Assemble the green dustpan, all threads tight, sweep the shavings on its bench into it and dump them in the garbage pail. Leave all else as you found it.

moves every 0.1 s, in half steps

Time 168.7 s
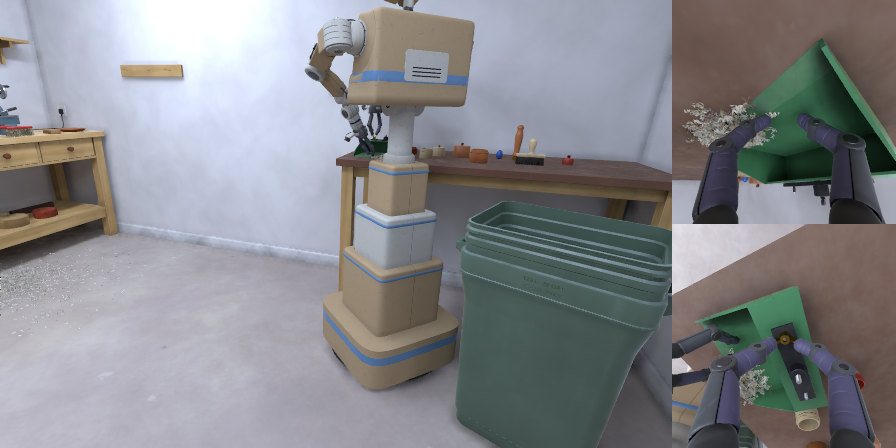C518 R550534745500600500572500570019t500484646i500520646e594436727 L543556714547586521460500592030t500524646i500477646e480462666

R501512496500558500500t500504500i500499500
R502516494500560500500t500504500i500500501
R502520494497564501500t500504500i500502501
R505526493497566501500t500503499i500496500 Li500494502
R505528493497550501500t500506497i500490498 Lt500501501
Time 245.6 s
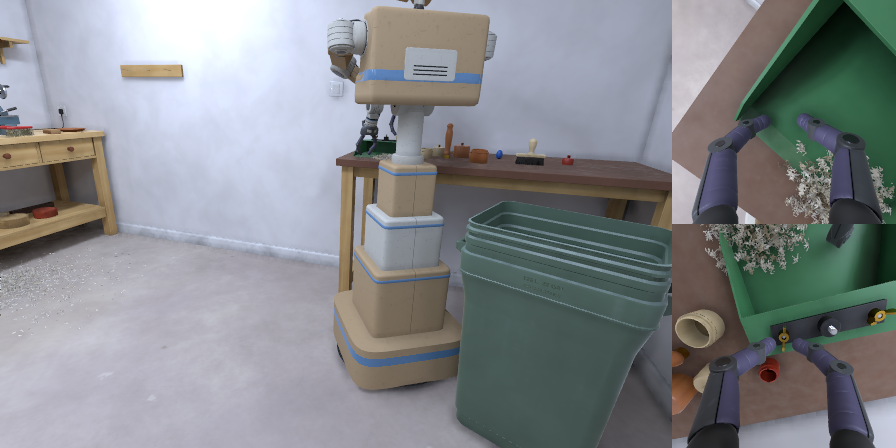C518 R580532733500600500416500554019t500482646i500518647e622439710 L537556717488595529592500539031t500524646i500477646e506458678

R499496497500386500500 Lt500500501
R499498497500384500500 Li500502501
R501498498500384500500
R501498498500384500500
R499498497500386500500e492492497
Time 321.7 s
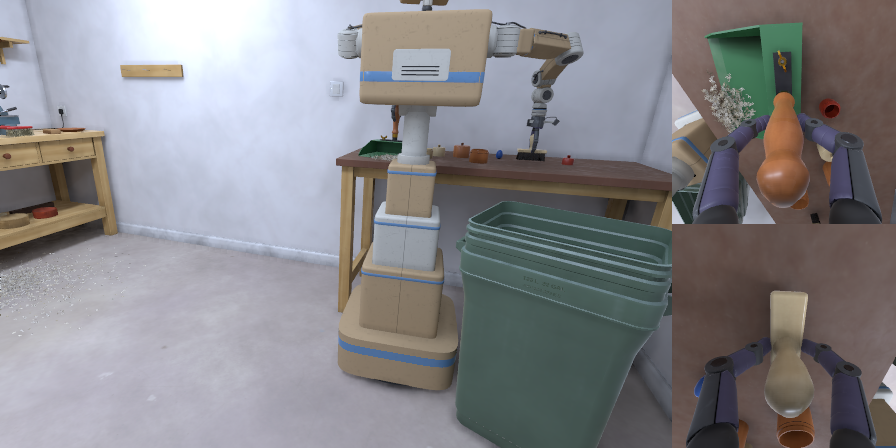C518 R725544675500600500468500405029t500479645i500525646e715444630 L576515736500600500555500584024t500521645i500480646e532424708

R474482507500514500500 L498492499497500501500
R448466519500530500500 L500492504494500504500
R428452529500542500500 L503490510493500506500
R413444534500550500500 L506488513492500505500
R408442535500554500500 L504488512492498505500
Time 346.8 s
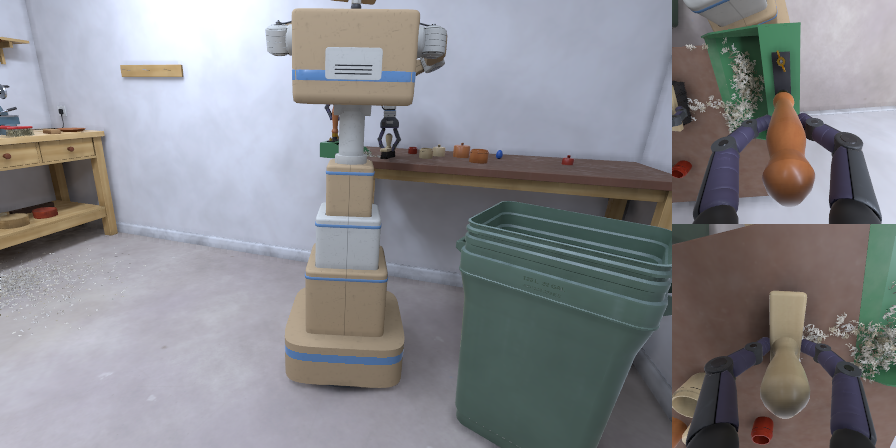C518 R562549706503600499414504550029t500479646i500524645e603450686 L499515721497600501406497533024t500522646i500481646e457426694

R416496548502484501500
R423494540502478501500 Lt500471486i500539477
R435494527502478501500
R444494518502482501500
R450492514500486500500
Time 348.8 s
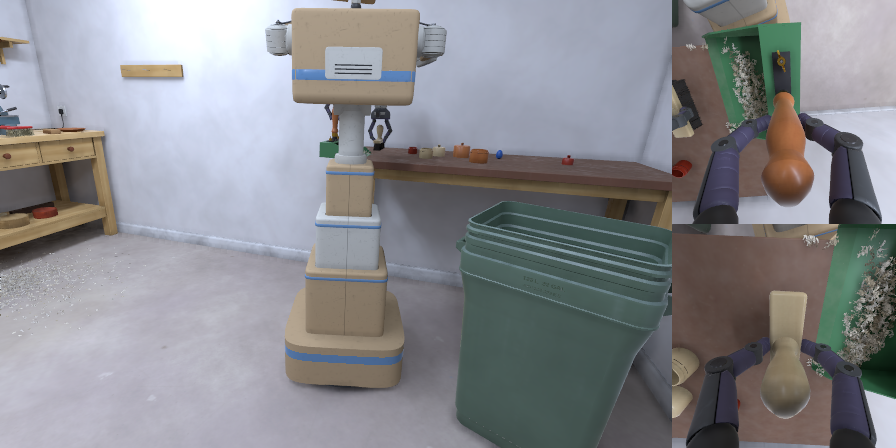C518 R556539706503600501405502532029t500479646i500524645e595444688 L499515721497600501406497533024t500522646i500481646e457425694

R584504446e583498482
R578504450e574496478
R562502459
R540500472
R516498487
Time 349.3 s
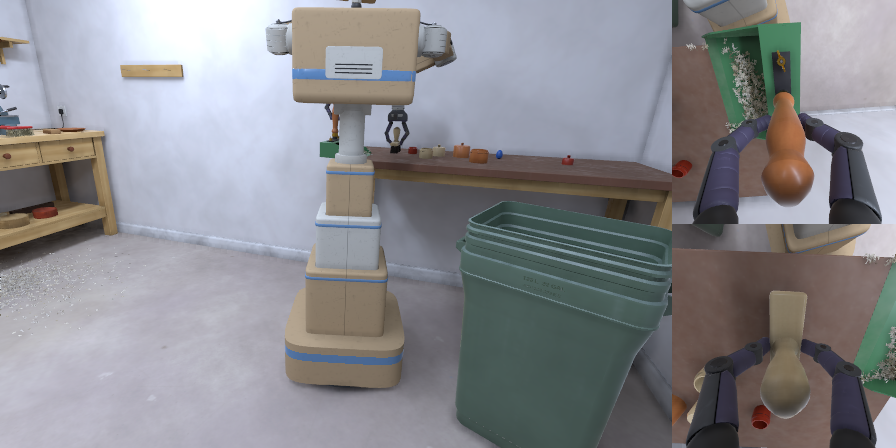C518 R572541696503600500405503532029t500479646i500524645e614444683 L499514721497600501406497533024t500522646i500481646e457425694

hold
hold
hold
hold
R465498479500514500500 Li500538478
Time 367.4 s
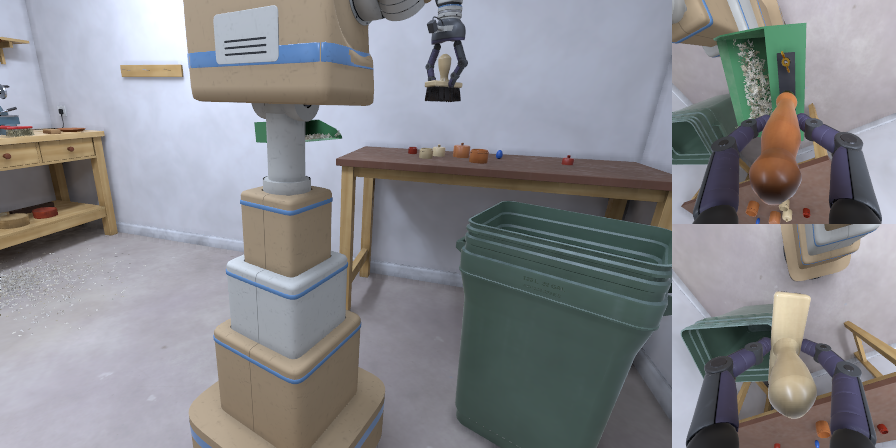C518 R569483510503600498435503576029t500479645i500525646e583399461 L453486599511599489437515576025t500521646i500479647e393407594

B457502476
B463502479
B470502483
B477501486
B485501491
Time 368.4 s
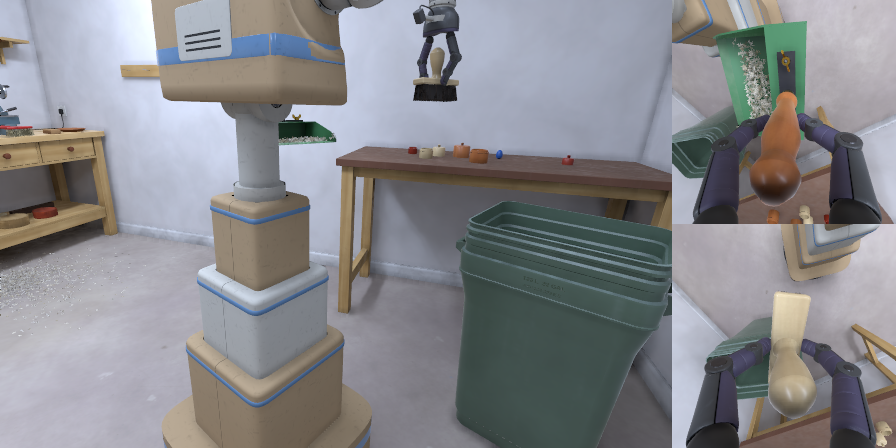C518 R558483484502600497443504582029t500479645i500525646e567399434 L451486585509599488445515582025t500521646i500479647e391408584

B508498477
B511497471
B513496465
B514495459
B516495454
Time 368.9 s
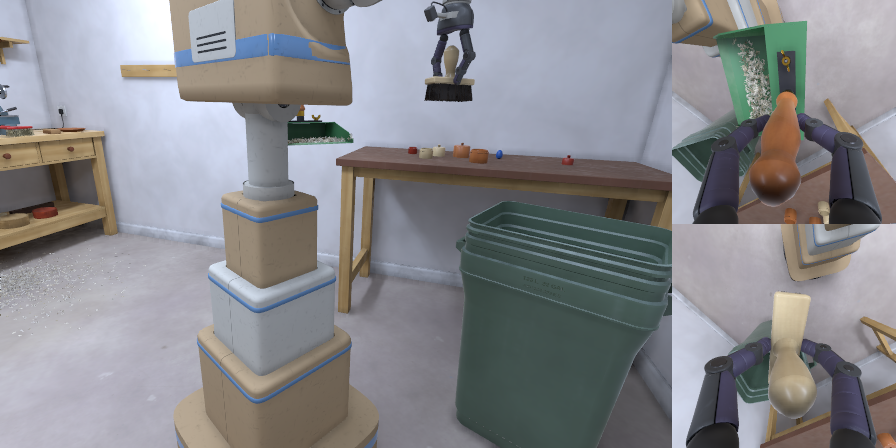C518 R564483475502600497453504588029t500479645i500525646e567399423 L470486587508599487455515588025t500521646i500479647e410407594

R498498495 B518494448
B519494444
B521493439
B523492434
B524492431
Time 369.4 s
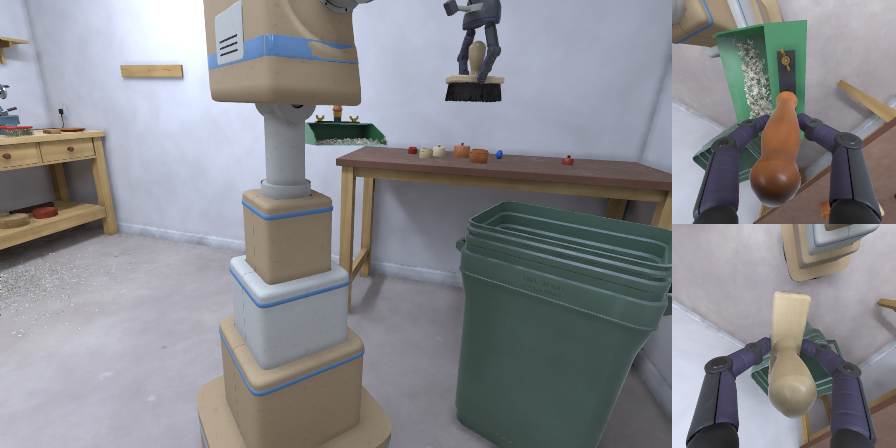C518 R572483455502600497474503596029t500479645i500525646e564399405 L504486586505599486475515596025t500521646i500479647e448407606

B525492428
B527491424
B528490421
B527490420
B528490419
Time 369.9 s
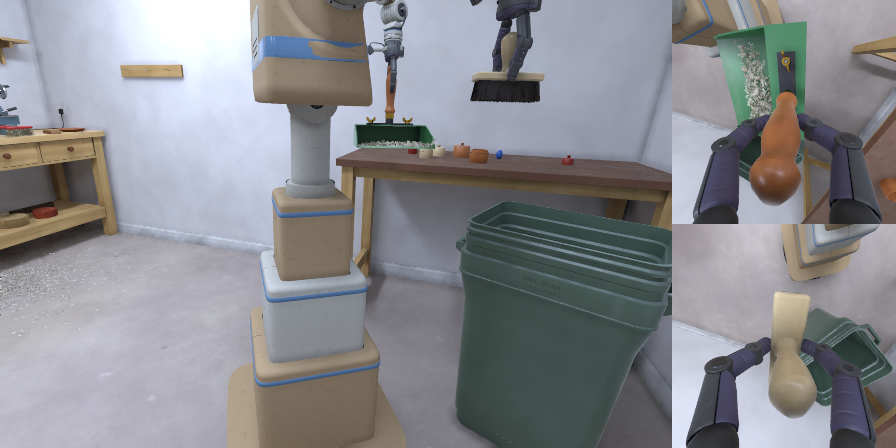C518 R576483429500600497503503600029t500479645i500525646e553399382 L549486573500599485504515599024t500521646i500479647e500407608

B529490416
B529490416
B529489416
B529489415
B529490417
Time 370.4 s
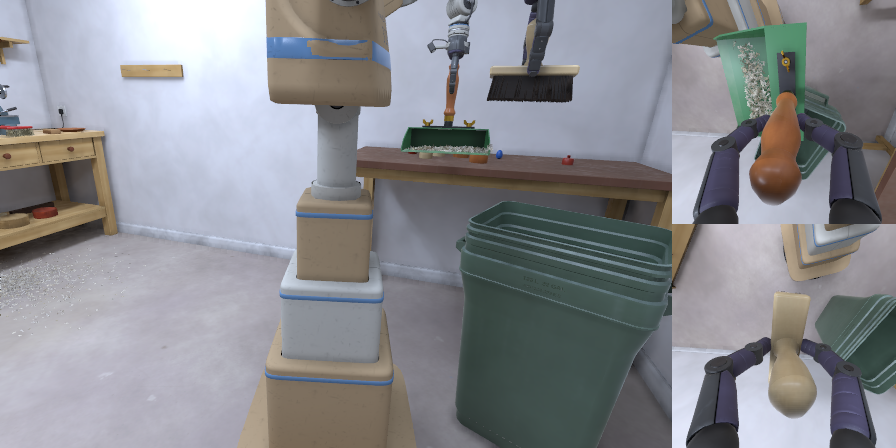C518 R571483399499600497534503594029t500479645i500525646e535399362 L591486545496599486535515593024t500521646i500479647e555407593

B529490415
B527490420
B527490421
B527490423
B526491426
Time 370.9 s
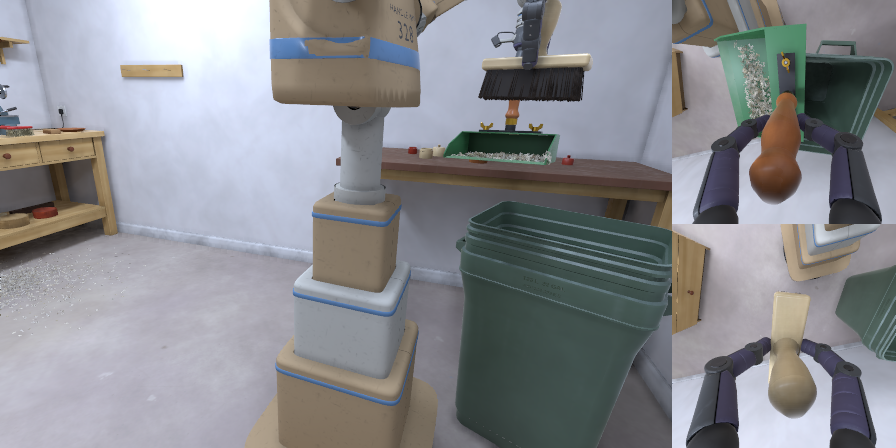C518 R558483373498600497561503579029t500479645i500525646e512399349 L621486506492599488561515578024t500521646i500479647e602407563

B525492428
B523492434
B522492437
B520493442
B518494446
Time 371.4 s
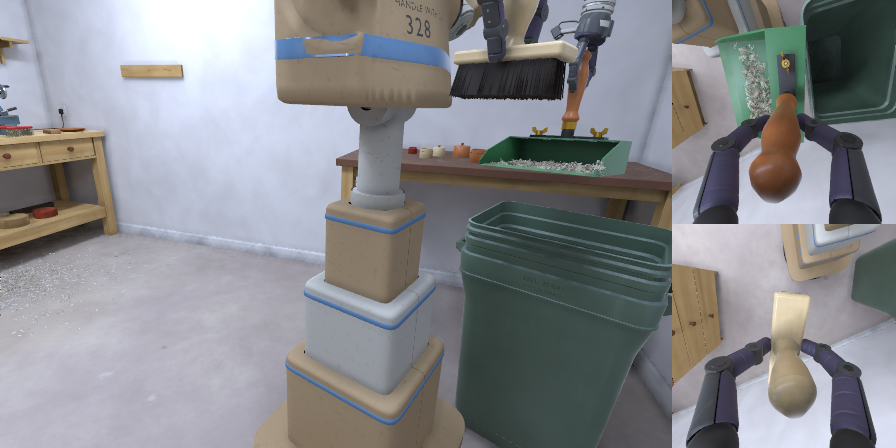C518 R541483356498600498579503561029t500479645i500525646e491399344 L636486468489599490579515560024t500521646i500479647e632407529

B517495450
B515495457
B513496463
B511497468
B510497472
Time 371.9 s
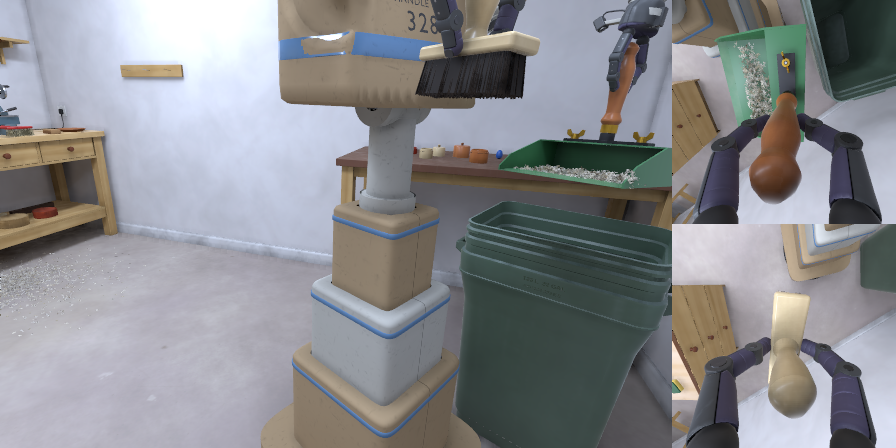C518 R529483347497600498588503548029t500479645i500525646e477399344 L640486443487599492587515546024t500521646i500479647e646407503

B507497479
Rt500527488i500458477 B505498486
B503500492
hold
hold
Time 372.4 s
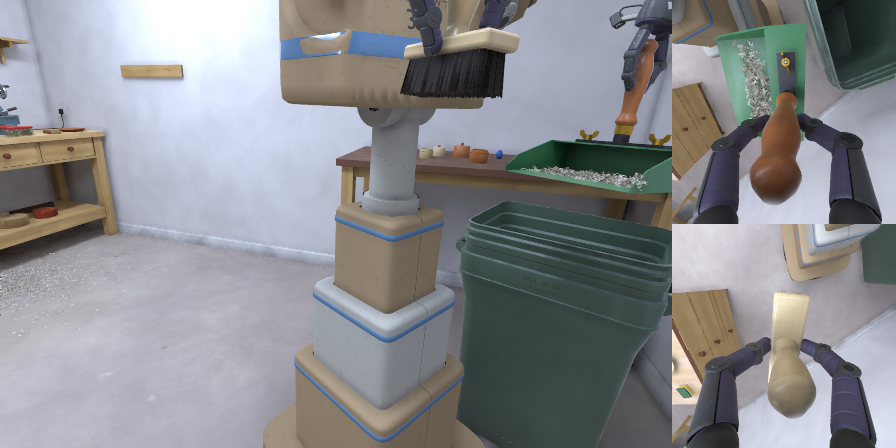C518 R524483345497600498590503544029t500479646i500525646e473399344 L640486436487599493590515542024t500521646i500479647e650407495

hold
hold
hold
hold
hold
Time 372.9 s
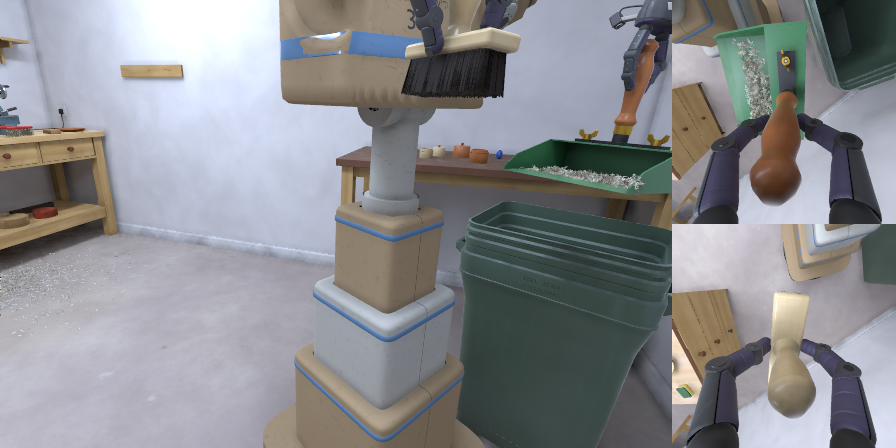C518 R525483345497600498590503544029t500479646i500525646e474399344 L640486436487599492589515542024t500521646i500479647e650408495

hold
hold
hold
hold
hold
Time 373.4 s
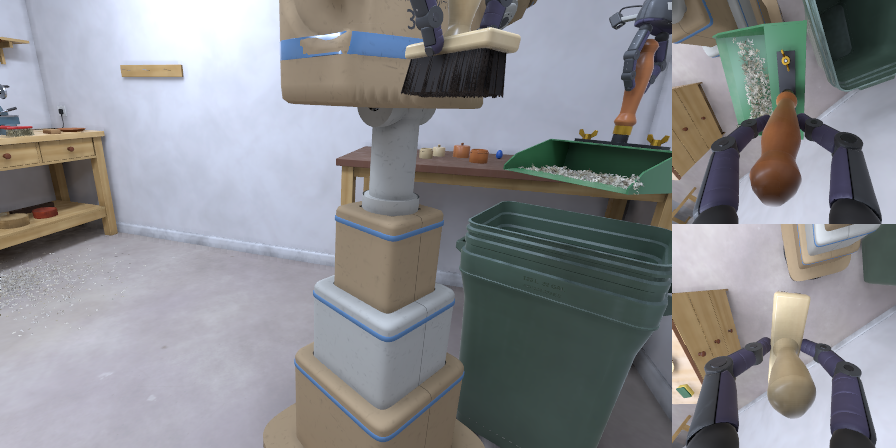C518 R525483345497600498590503544029t500479646i500525646e474399344 L640486436487599492589515542024t500521646i500479647e650408495

L515502512498516499500
L532514524499536497500
L549524535500550496500
L558528540500560494500
L561530544501566496500
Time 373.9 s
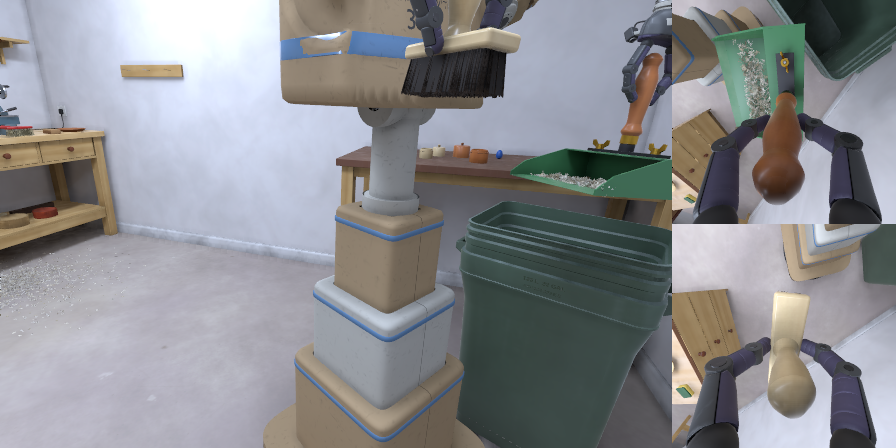C518 R525483345497600498590503544029t500479646i500525646e474399344 L651492443488599496599512509024t500521646i500480646e651411498

L563532544501568496500e504508495
L561530542501566496500e504506495
L561528542501566496500e505508493
L561530542503566499500e508518490
L561532544503568499500e509522486
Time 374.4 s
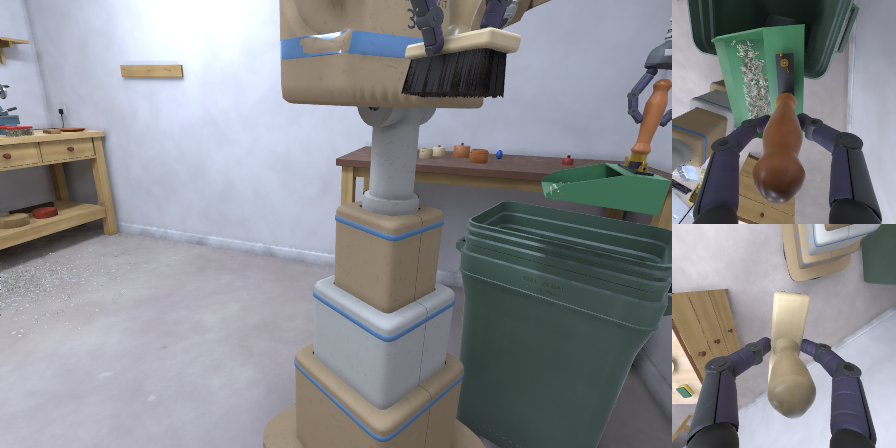C518 R525483345497600498590503544029t500479646i500525646e474399344 L669503455491600504585510449024t500521646i500480646e653415498

L559530543502566501500e511524483
L561530542504568501500e511528481
L559530541506566502500e512534479
L558528540504564501500e511532483
L540516536492548497500e507526522
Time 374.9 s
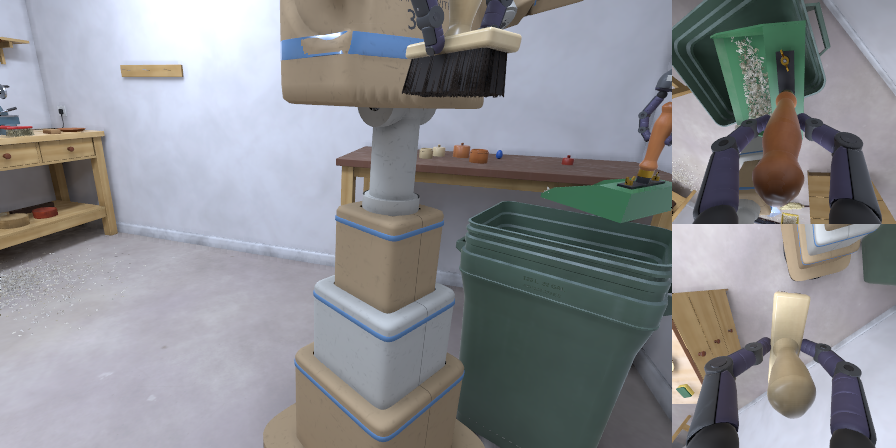C518 R525483345497600498590503544029t500479646i500525646e474399344 L686513467494599511539513409024t500521646i500480646e656423496

L519502528481530495500e501526566
L504492525471516492500e492528597
L495486519467506490500e483540609
L490488516466500489500
L492492516465498491500
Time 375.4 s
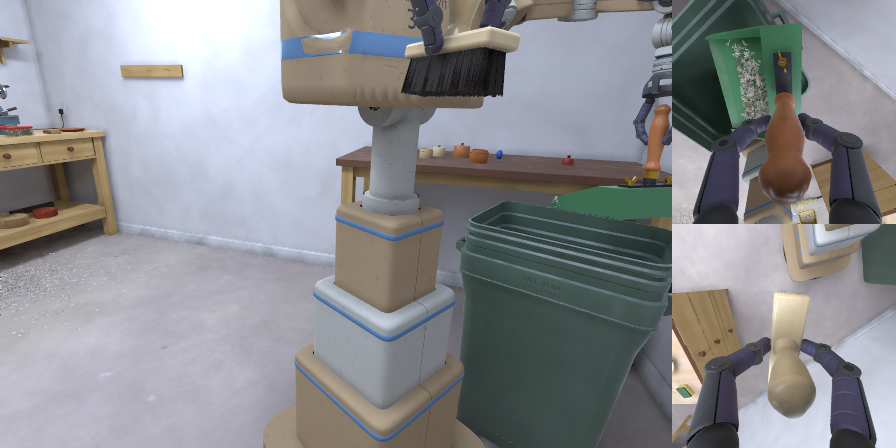C518 R525483346497600498590503544029t500479646i500525646e473399344 L689514473503599486526485405024t500522646i500480646e652433522

L493494514465500491500
L491496518466500489500t500473488i500540474
L487496529466500489500e446566578
L486494539465500491500e430562574
L483494551463500491500e425552570
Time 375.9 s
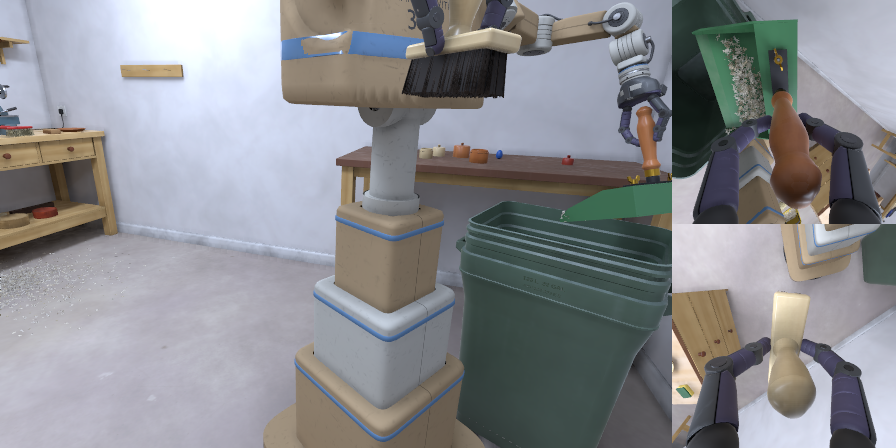C518 R525483345497600498590503544029t500479646i500525646e473399344 L687514479512588455523453415024t500523647i500482645e637451545

L483494553463500491500
L482494555463500491500t500471487i500538477
L483494553463500491500
L483498553463500491500
L482500555463500491500i500537479
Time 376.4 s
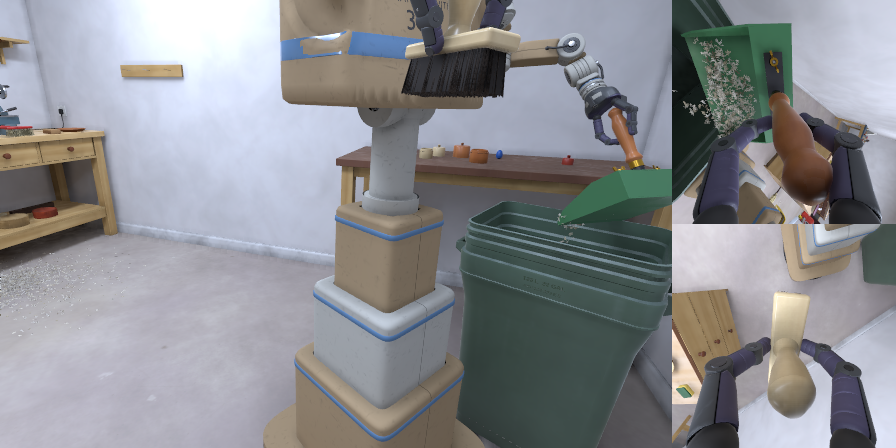C518 R525483345497600498590503544029t500479646i500525646e474399344 L683514493520567429518426435024t500523647i500482644e616462557

L482502555463500491500e456530509
L483504553463500491500
L483504551463500491500
L483504551463500491500
L485502541469500491500
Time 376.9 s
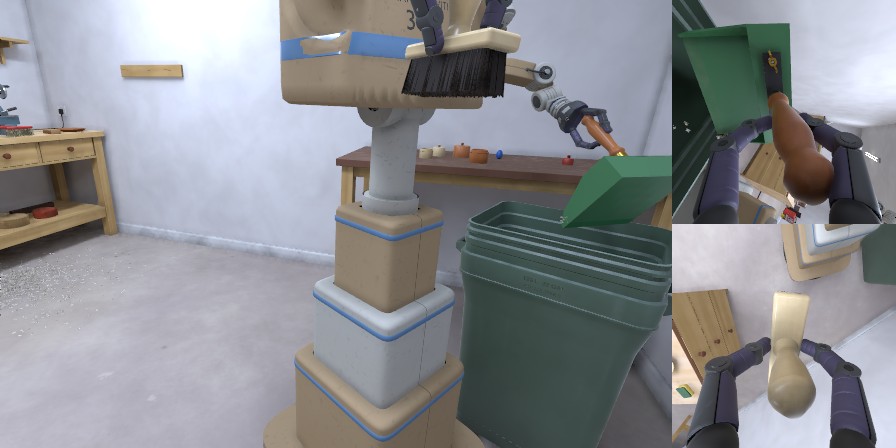C518 R525483345497600498590503544029t500479646i500525646e474399344 L679516508525539411510408462024t500523647i500482644e609466559

L488496526479500494500
L491494514486500497500e504494500
L493494506491500497500e502494501
Le503498499
hold
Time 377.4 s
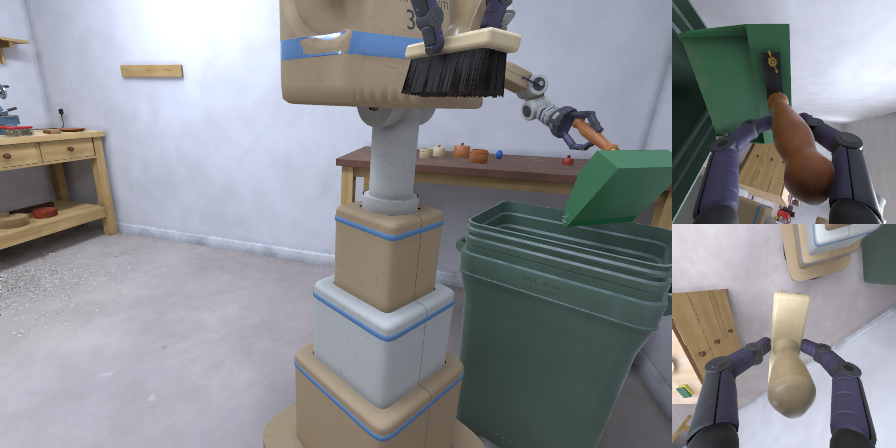C518 R525483345497600498590503544029t500479646i500525646e474399344 L678516512526530408507405471024t500523647i500482644e610465559

Lt500470486i500537480
L496494499494500498500
hold
L496492500494500498500
hold
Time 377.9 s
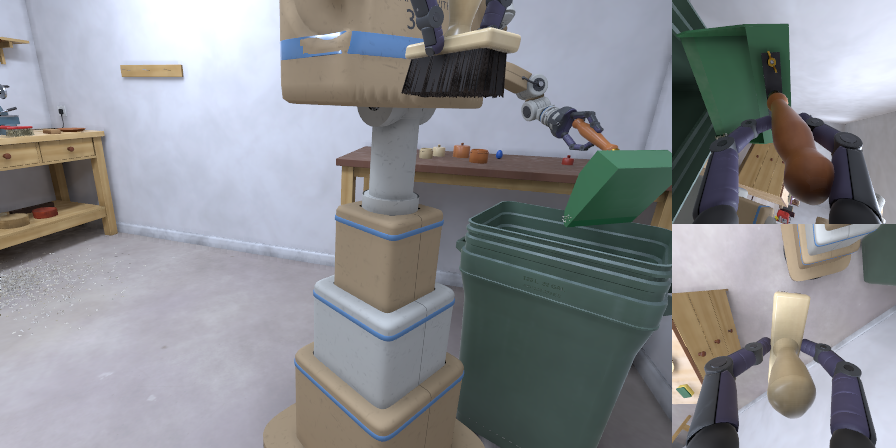C518 R525483345497600498590504544029t500479646i500525646e474399344 L678516512526530408507405471024t500523647i500481644e610465559

L496492500494500498500
hold
L496494499494500498500t500470485i500537481
hold
hold
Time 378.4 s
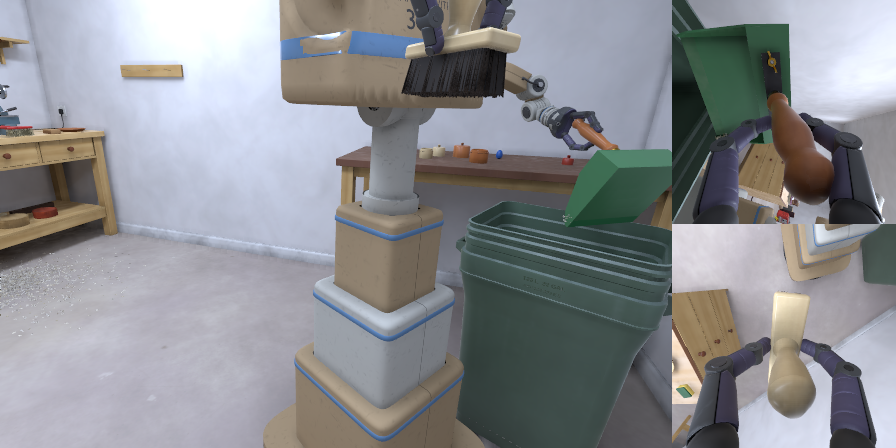C518 R525483345497600498590504544029t500479646i500525646e474399344 L678516512526529408507404472024t500523647i500481644e610465559

hold
hold
L494492498
L495490496i500536482
hold
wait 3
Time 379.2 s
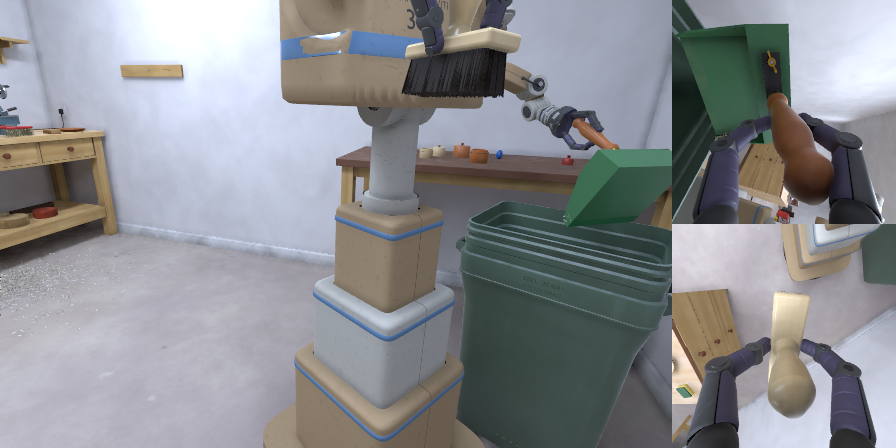C518 R525483345497600498590504544029t500479646i500525646e474399344 L678516511526529408507404472024t500522647i500481644e609466559

L496468492
L499450487e483486513
L495482496e493490506
L493522508e513504494
L497502503e506506496
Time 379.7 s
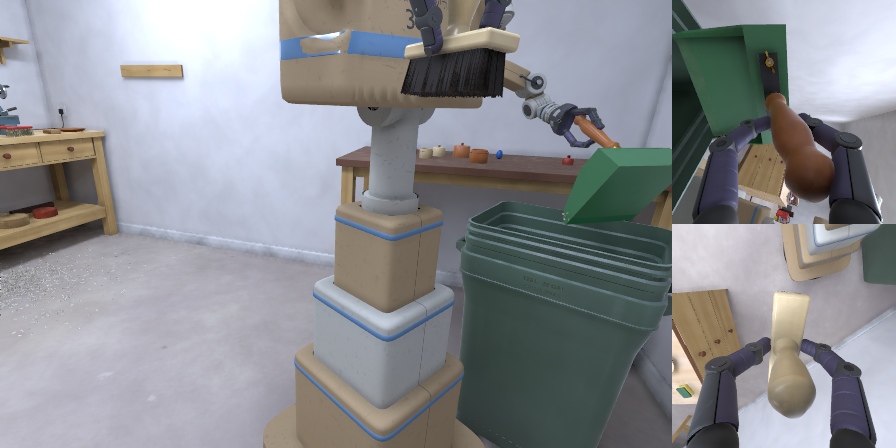C518 R525483345497600498590503544029t500479646i500525646e474399344 L678515511526529408507404472025t500522647i500480644e608464560

L501466492e493500502
L497484497e498504499
L491520507e510508495
L495502502t500470485i500537483e505504498
L500466494e495498502
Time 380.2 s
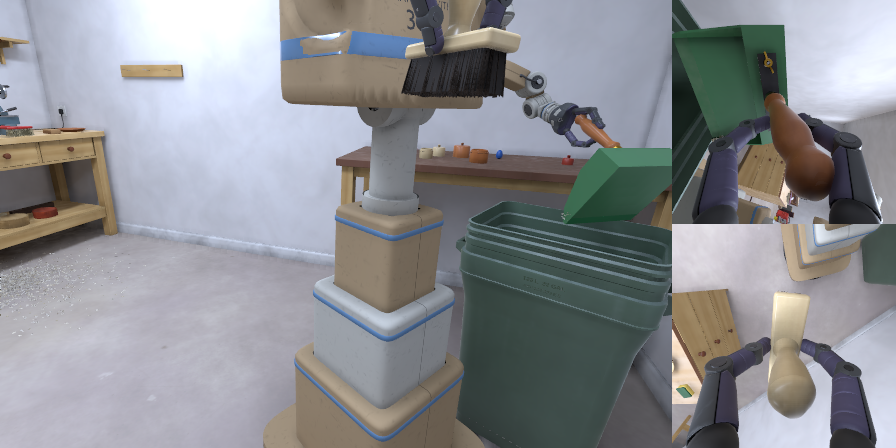C518 R525483346497600498590504544029t500479646i500525646e474399344 L678512510526529408507404472025t500521646i500480644e608464560

L496486499e501504498
L492524510e514510492
L494526511e515510493
Le508506496
hold
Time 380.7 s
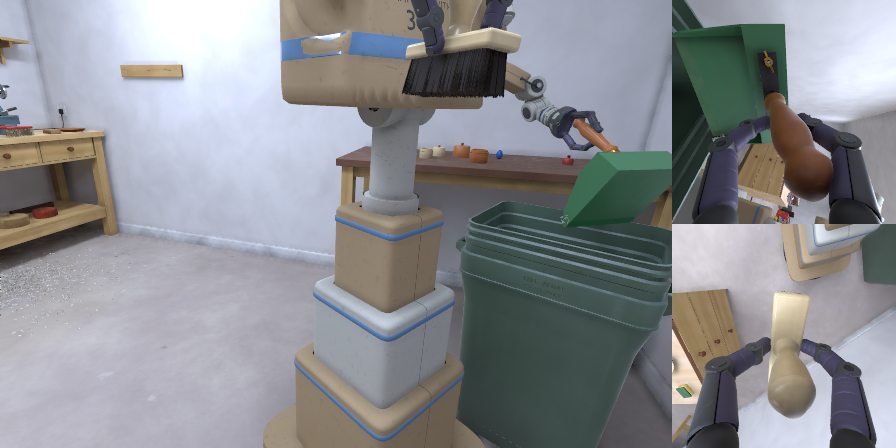C518 R525483346497600498590504544029t500479646i500525646e474399344 L678516511526529408507404472025t500521646i500479644e609464559

hold
hold
hold
hold
hold
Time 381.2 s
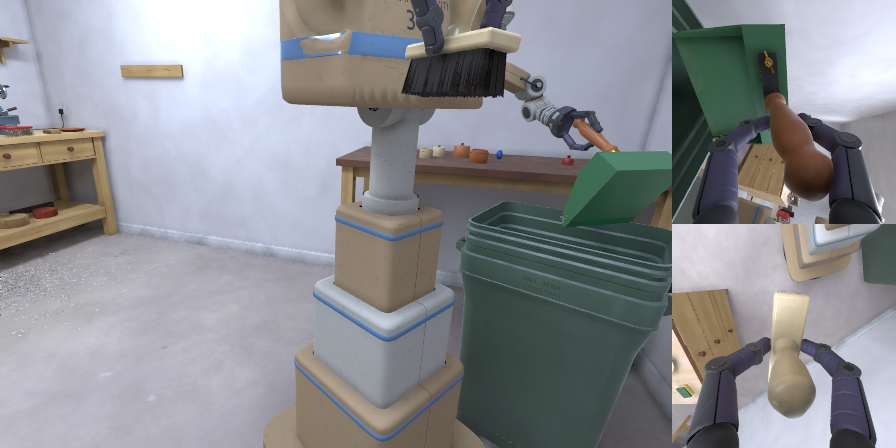C518 R525483345497600498590504544029t500479646i500525646e474399344 L678516511526529408507404472025t500521646i500479644e609464559

L501492481506500502500
L506488462519500505500t500470484
L510484444531500507500
L512482434537500509500e520488499
L515482431541500511500e540478491
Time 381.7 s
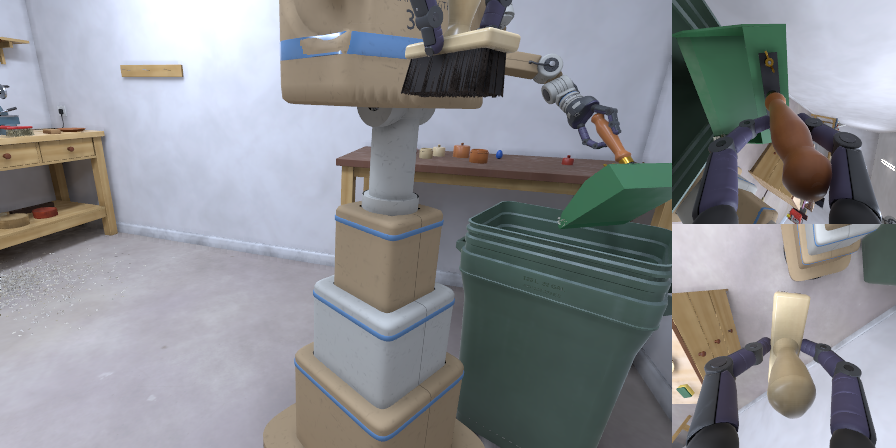C518 R525483345497600498590504544029t500479646i500525646e474399344 L681515498522555420514417447025t500521646i500479644e609462560

L516482433541500511500e562472482
L515480435543500510500e579464471
L513478441541500509500e589454460
L510476444541500509500e597448444
L509476448543500510500e602448425
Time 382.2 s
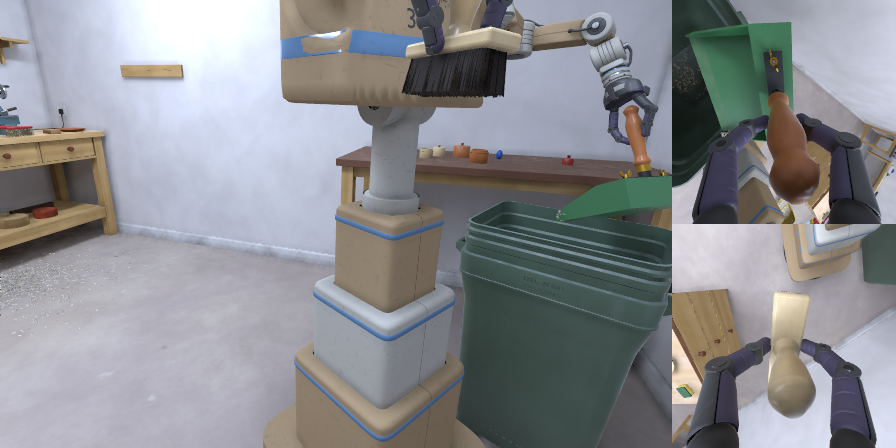C518 R525483345497600498590504544029t500479646i500525646e474399344 L686512482514586450522449417025t500519646i500478646e630451551

Re502502501 L509472452543498511500e599446404
L506474455540496513500t500473485i500541480e588448394
L491476456533490514500e568456397
Re504494500 L482472457526482512500t500474486i500543478e548444409
L477472464521476512500e532440418
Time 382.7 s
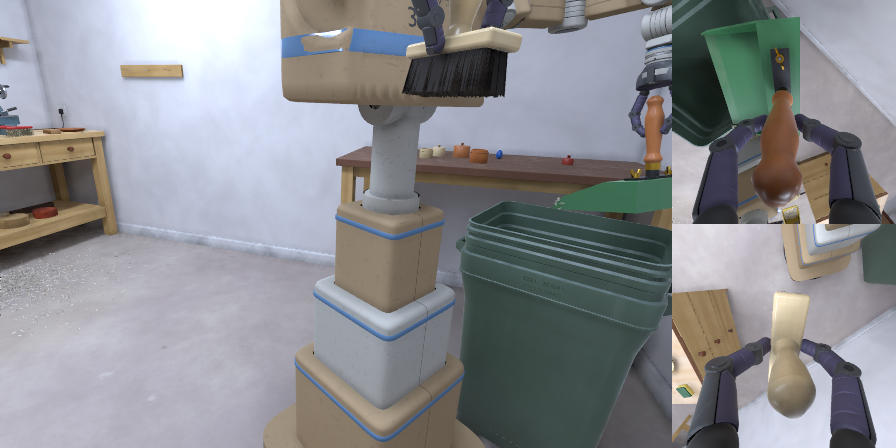C518 R525483345497600498590504544029t500479646i500525646e474398344 L685507470504598482536482408025t500518644i500476647e651437527

L461462462514456514500e518444434
L436460453509436516500e510454448
L425458449505426517500e505458457
L422460446503426516500e501452458
L421462448503424516500e498450454
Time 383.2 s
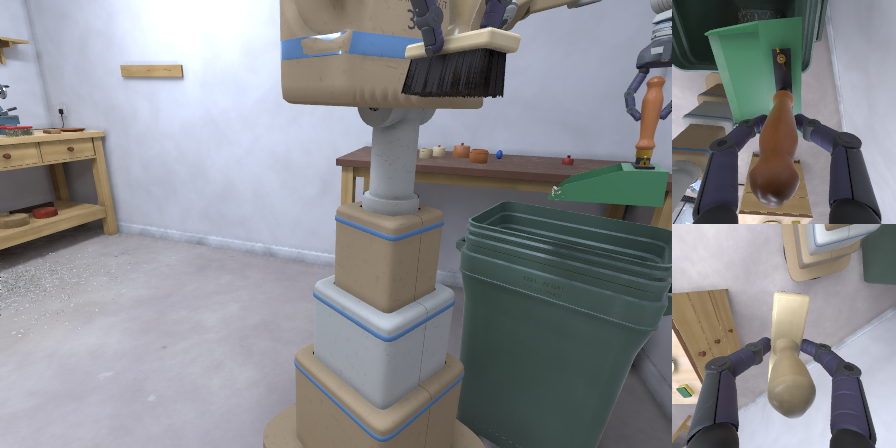C518 R525483345497600498590504544029t500479646i500525646e474399344 L668498457498599489584496445025t500517644i500476647e653424515

L422460446503424516500t500476487i500544476e496454452
L424460446505424517500e496460447
L422460446506422517500e493458444
L422460446506424517500e491460443
L421460448506426517500e491468443
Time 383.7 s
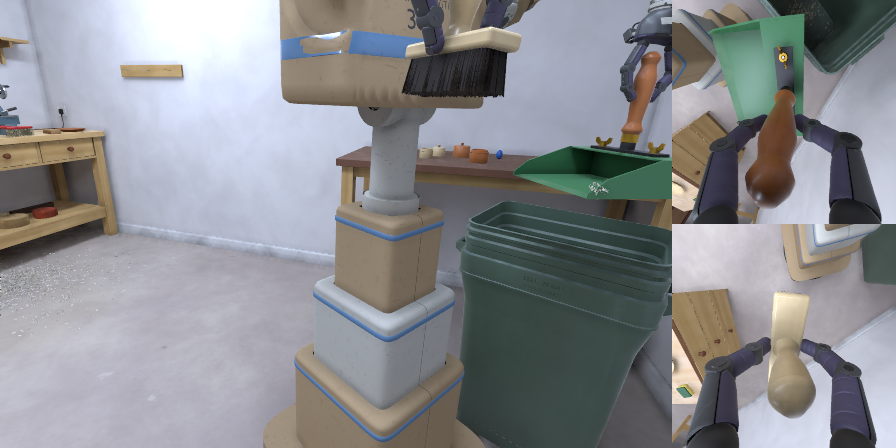C518 R525483345497600498590504544029t500479646i500525646e474399344 L649489442492599492598510515024t500517644i500476647e651412502

L439468458503442514500e493482455
L457476471503462510500e495490466
Rt500526489i500458476 L474484484502476507500e496494475
L484488492500486506500e499500487
Le499500491
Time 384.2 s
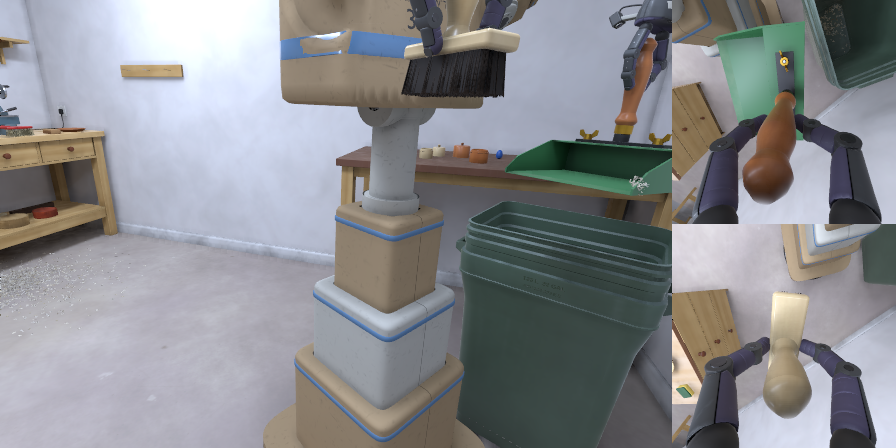C518 R525483345497600498590503544029t500478646i500524645e474399344 L640486436488599492590514542024t500517644i500476648e650409495

Lt500477489
Rt500528487i500460478
hold
hold
L497494501499500502500
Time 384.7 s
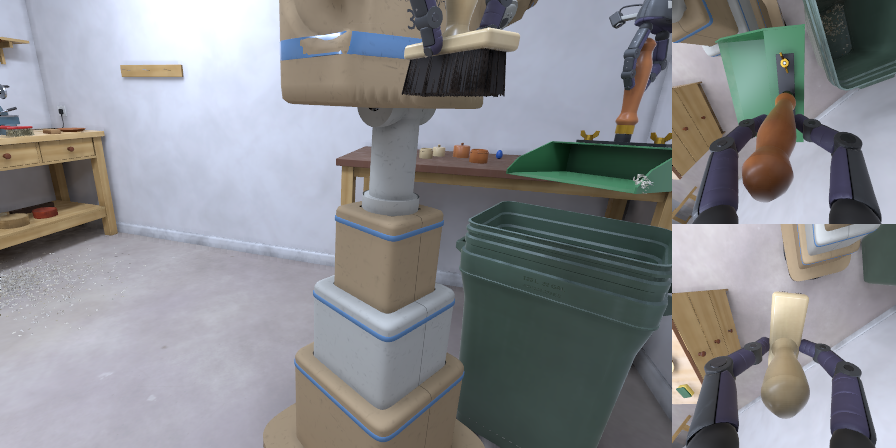C518 R525483345497600498590503544029t500478646i500523645e474399344 L640486435488599492590515542024t500517644i500476648e650409495

hold
hold
Li500545474
hold
hold
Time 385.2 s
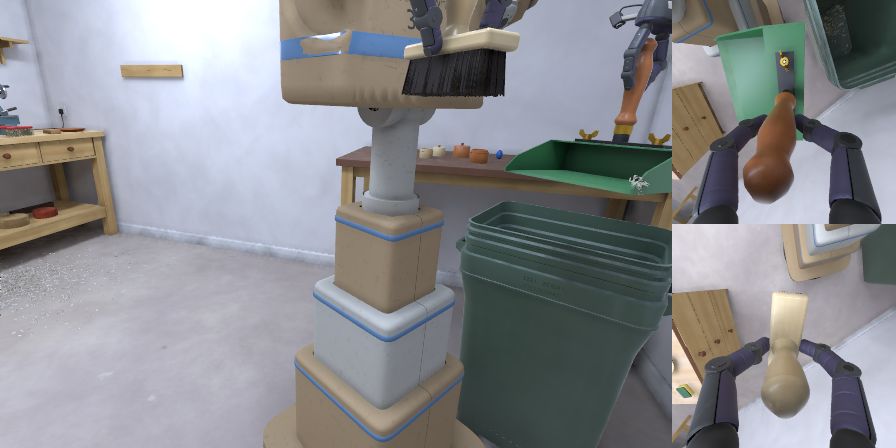C518 R525483345497600498590503544029t500478646i500523645e474399344 L640486436487599492590515542024t500517644i500476648e650409495

hold
hold
hold
hold
hold
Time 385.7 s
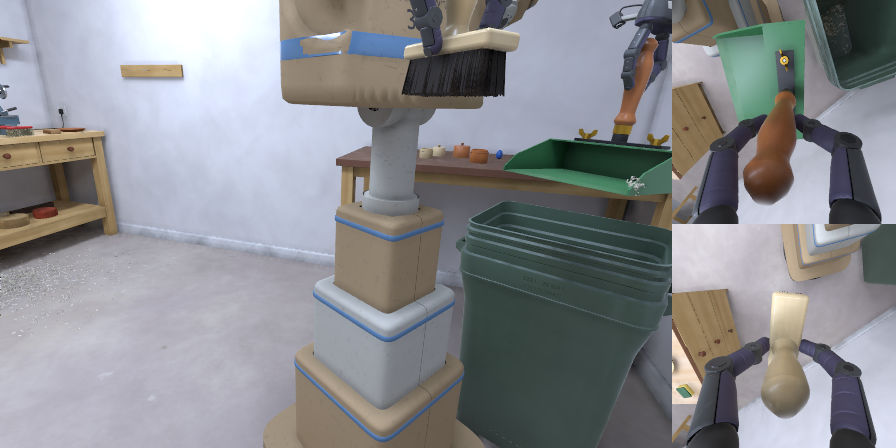C518 R525483345497600498590503544029t500478646i500523645e474399344 L640486436487599492590515542024t500517644i500476648e650409495

hold
hold
Lt500478490
hold
hold
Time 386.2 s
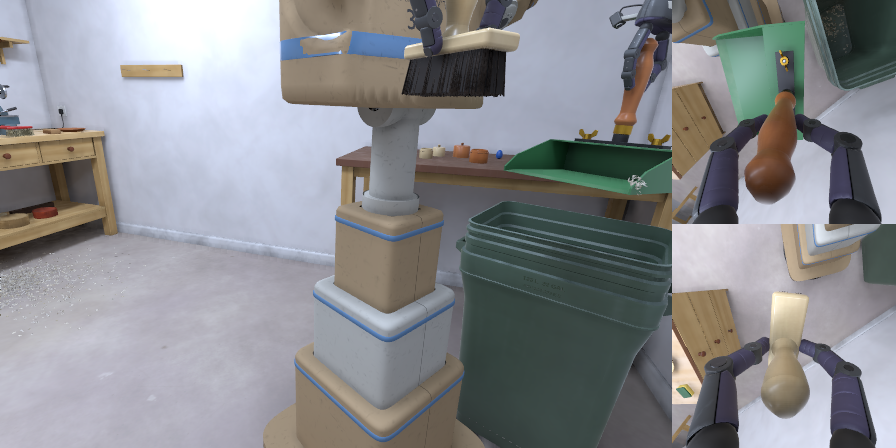C518 R525483345497600498590503544029t500478646i500523645e474399344 L640486436487599492590515542024t500518644i500477648e650409495

hold
hold
hold
hold
hold
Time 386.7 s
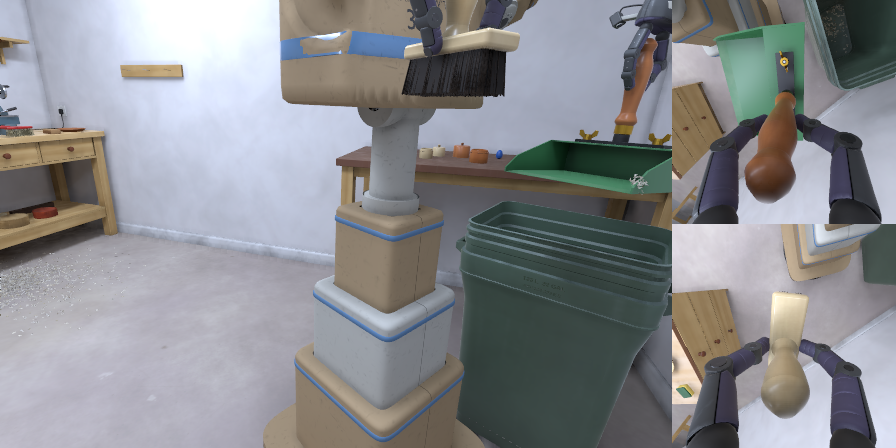C518 R525483345497600498590503544029t500478646i500523645e474399344 L640486435487599492590515542024t500518644i500477648e650409495

hold
Li500545473
Rt500529486i500461479
hold
hold
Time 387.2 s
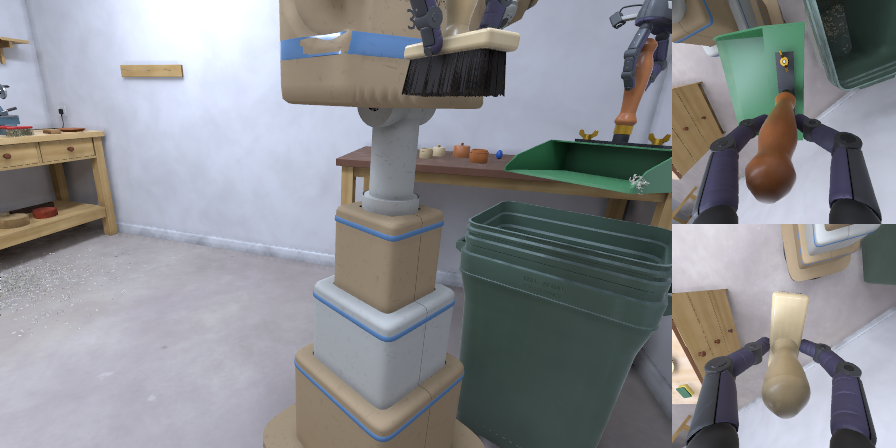C518 R525483345497600498590503544029t500478646i500523645e474399344 L640486436487599492590515542024t500518644i500477648e650409495

hold
hold
hold
hold
hold
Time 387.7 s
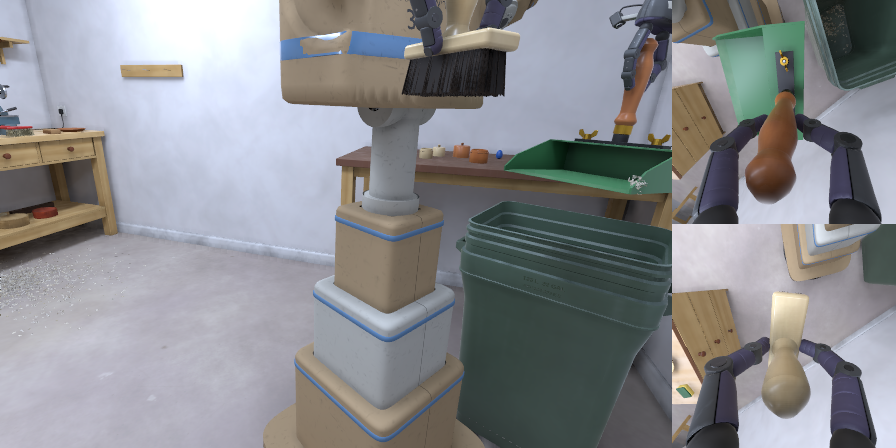C518 R525483345497600498590503544029t500478646i500524645e474399344 L640486436487599492590515542024t500518644i500477648e650409495

B497501504
B492503512
B485506522
B478508532
L497492509499500502500 B471510541
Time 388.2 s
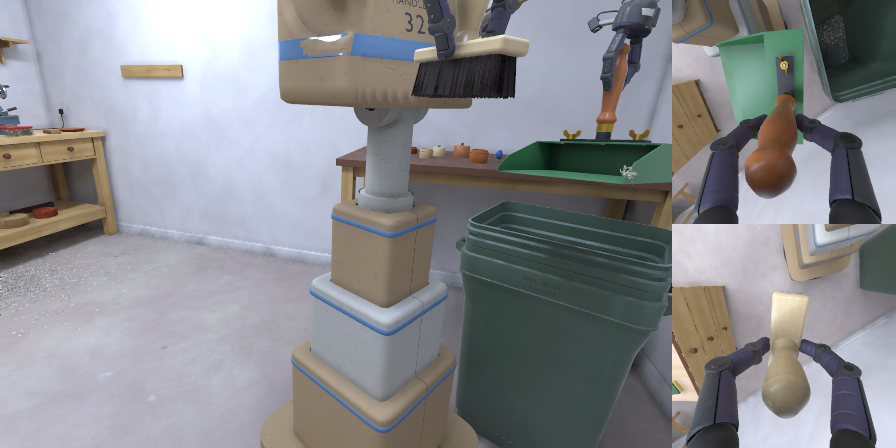C518 R530483353497600498586503551029t500478646i500524645e478399347 L638486452488599491586515549024t500518644i500477648e645409509

B466511548
L497494501 B460513556
Lt500478491i500545472 B456514562
B452515568
B449516573
